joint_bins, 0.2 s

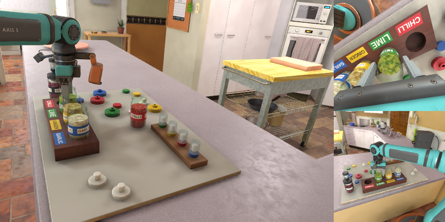R joints -41 -15 109 0 86 53, 394 293 105, 0 0 -100, 21 98 0, 70. Camera 345 -563 432, 42 82 -40, 90 -42 9

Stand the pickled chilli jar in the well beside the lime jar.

129 129 114 128 141 122 162
